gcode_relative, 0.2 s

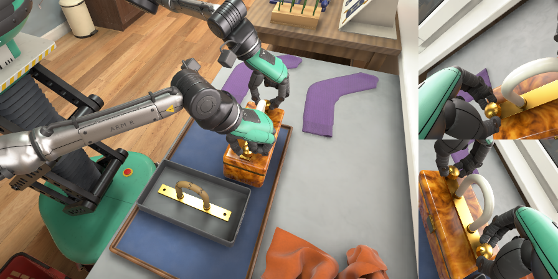R 636 -16 846, 0 1 -100, 82 57 0, 18, tips 15 31 123, 24 63 124, 7 64 124, -10 40 62, -21 39 56. L 652 139 845, 0 1 -100, -100 -7 0, 17, tips 16 -31 123, 23 -64 125, 6 -62 125, -10 -40 64, -21 -39 57. Camera 662 -340 1270, -20 60 -78, 96 29 -3

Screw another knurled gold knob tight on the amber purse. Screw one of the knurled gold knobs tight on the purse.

T1 G91 G1 X-0.2 Y1.1 Z-0.2 A-0.2 B0.3 C-19.5 S2.3
T1 M100 (thumb) 0.2 4.4 -1.2
T1 M100 (index) -0.2 -2.1 -1.0
T1 M100 (middle) -0.4 -1.1 -0.5
T1 M100 (ring) 0.0 -0.2 -1.0
T1 M100 (little) -0.3 -0.2 -0.9
T2 G91 G1 X-0.2 Y-0.4 Z-0.2 A0.1 B0.1 C-22.1 S1.7
T2 M100 (thumb) 0.1 -1.9 -0.6
T2 M100 (index) 0.3 1.6 -0.4
T2 M100 (middle) 0.3 1.4 -0.8
T2 M100 (ring) 0.0 0.0 -2.8
T2 M100 (little) 0.5 -0.5 -1.4
